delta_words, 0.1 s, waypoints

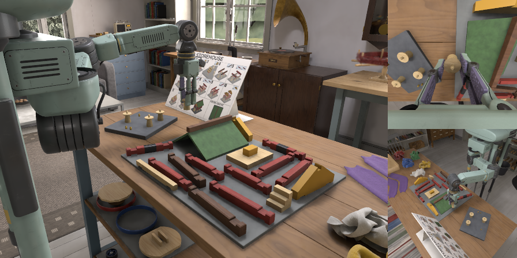R -27 308 1092, 0 100 0, 63 -1 -77, 33. Base. Camera 1253, 0 37 93, 100 0 0

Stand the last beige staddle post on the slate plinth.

R left 60 down 8 away 46 tipaway 0 close 9 B500500500
